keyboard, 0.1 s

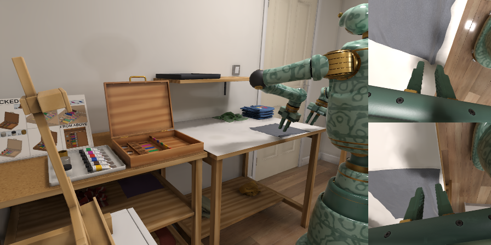R 812 336 1418, -39 92 7, 51 28 -81, 22. L 579 338 1280, -18 94 28, 49 33 -81, 22. Base. Camera 397, 0 23 97, 100 0 0

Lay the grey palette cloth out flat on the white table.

R> a1 r5 e1 l3 L> a1 r4 w2 k2 l1
